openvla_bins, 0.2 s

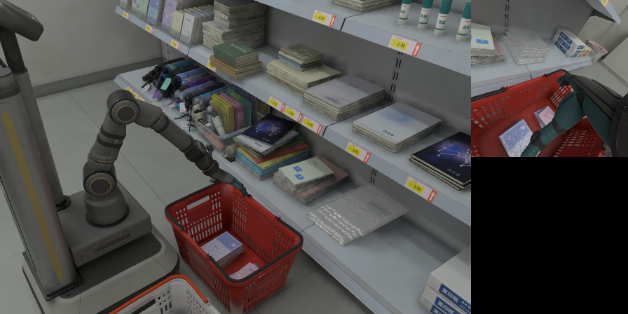R -27 120 1633, 8 63 77, 89 30 -34, 81, tips 13 -31 89, 18 110 90, 4 110 91. Base. Camera 1378, 0 -83 -56

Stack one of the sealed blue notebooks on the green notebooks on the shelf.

122 144 117 108 143 150 255 128 128 128 128 128 128 128 128 128 128 128 128
